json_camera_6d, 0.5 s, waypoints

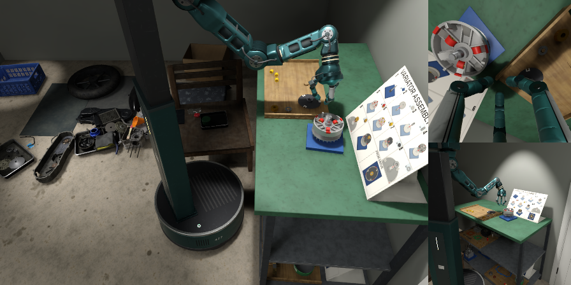R 436 -177 1275, 10 66 75, -10 -74 66, 28, tips 0 -22 152, 19 11 153, -20 11 153. Base. Camera 964, -6 -69 -72
{"arm": {"position": [0.436, -0.177, 1.275], "rotation": [-0.990, 0.140, 0.011, -0.097, -0.741, 0.665], "gripper": 0.028, "thumb": [0.000, -0.022, 0.152], "index": [0.019, 0.011, 0.153], "middle": [-0.020, 0.011, 0.153]}, "base": [0.000, 0.000, 0.000]}

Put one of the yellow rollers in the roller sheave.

{"arm": {"position": [0.388, -0.247, 1.372], "rotation": [-0.791, 0.479, -0.380, -0.607, -0.546, 0.577], "gripper": 0.028, "thumb": [0.000, -0.022, 0.152], "index": [0.020, 0.011, 0.153], "middle": [-0.020, 0.011, 0.153]}, "base": [0.000, 0.000, 0.000]}
